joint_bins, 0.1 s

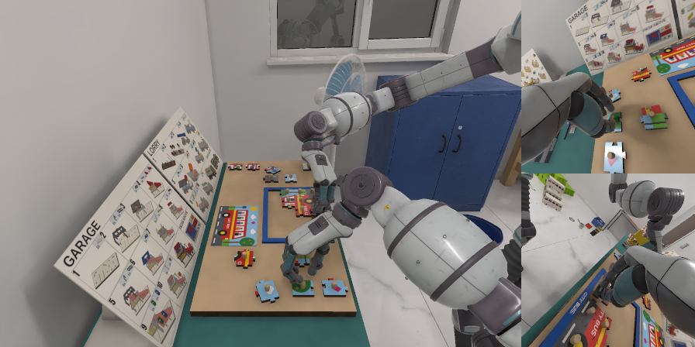R joints 60 41 -62 96 99 -63 -77, 606 -58 874, 11 20 -97, -34 93 15, 0, tips 21 47 153, 34 68 154, 9 67 154. L joints 39 39 -42 115 9 -91 71, 641 210 877, 4 -1 -100, -89 -45 -3, 18, tips 21 -39 153, 34 -77 155, 9 -77 154. Torso joints 538. Base. Camera 647 749 1451, 14 -86 -50, -99 -15 -3

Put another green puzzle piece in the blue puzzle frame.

127 128 128 128 128 128 128 0 128 128 128 128 128 128 128 128 128 127 128 128 128 128 128 128 39 128 128 128 128 128 128 128 128 128 128 128 128 128
